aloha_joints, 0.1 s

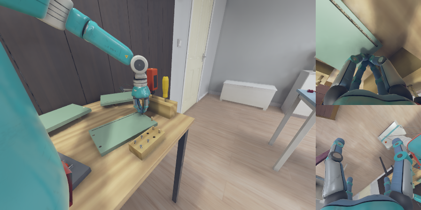R joints 9 147 4 84 -34 104 92, 304 -459 529, 0 0 -100, 0 100 0, 126, tips 0 -73 123, 72 0 123, 0 72 123, -72 0 123. L joints 69 82 -97 100 -90 55 121, 409 453 40, 0 1 -100, 2 100 1, 0, tips 0 7 124, 8 0 124, 0 -7 123, -6 0 123. Torso joints 447. Base. Head 46 26. Camera 139 65 291, 63 65 -43, 72 -70 0
[1.212, 1.429, -1.695, 1.752, -1.564, 0.968, 2.118, 0.00, 0.000, 0.007, 0.124, 0.008, 0.000, 0.124, 0.000, -0.007, 0.123, -0.006, 0.000, 0.123, 0.158, 2.559, 0.062, 1.464, -0.585, 1.822, 1.610, 1.00, 0.000, -0.073, 0.123, 0.072, 0.000, 0.123, 0.000, 0.072, 0.123, -0.072, 0.000, 0.123, 0.447, 0.000, 0.000, 0.000, 0.799, 0.448]

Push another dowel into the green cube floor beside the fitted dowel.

[1.210, 1.421, -1.712, 1.745, -1.558, 0.958, 2.113, 0.00, 0.000, 0.000, 0.121, 0.000, 0.000, 0.119, 0.000, 0.001, 0.119, 0.001, 0.000, 0.119, 0.148, 2.565, 0.069, 1.456, -0.581, 1.823, 1.609, 1.00, 0.000, -0.073, 0.123, 0.072, 0.000, 0.123, 0.000, 0.072, 0.123, -0.072, 0.000, 0.123, 0.446, 0.000, 0.000, 0.000, 0.797, 0.448]
